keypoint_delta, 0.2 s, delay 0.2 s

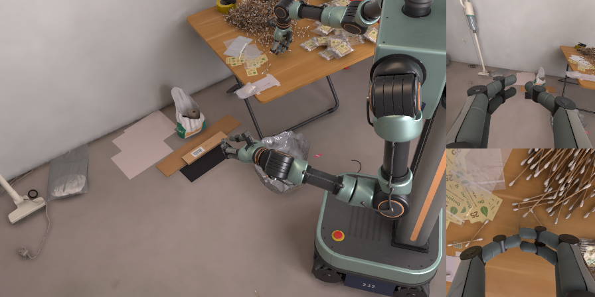R 126 1282 1677, -9 99 11, 71 -1 71, 0, tips 0 -8 130, 12 6 131, -12 6 130. L -88 1113 1006, -63 31 71, 75 1 66, 13, tips 0 16 145, 12 -15 146, -12 -14 147. Camera 1853, -7 75 66, 100 10 0

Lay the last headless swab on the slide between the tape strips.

R496487429463486536450480544t500504498i500498498m500497498 L500500500t500500500i500500500m500500499
